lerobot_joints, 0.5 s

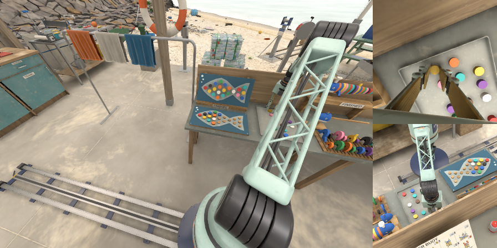R joints 63 63 66 0 52 8, 477 -889 34, 1 0 -100, -95 -32 -1, 30. Torso joints 163. Base. Camera 50 173 772, 60 -32 -73, -46 -89 0
{"j1.pos": 63.4, "j2.pos": 62.8, "j3.pos": 65.5, "j4.pos": 0.4, "j5.pos": 51.7, "j6.pos": 7.7, "grip.pos": 17, "t1.pos": 163.0, "forward.pos": 0.0, "left.pos": 0.0, "turn_left.pos": 0.0}

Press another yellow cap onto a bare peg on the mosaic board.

{"j1.pos": 61.4, "j2.pos": 55.2, "j3.pos": 76.7, "j4.pos": 0.2, "j5.pos": 48.2, "j6.pos": 9.8, "grip.pos": 0, "t1.pos": 163.0, "forward.pos": -0.1, "left.pos": 0.0, "turn_left.pos": 0.0}
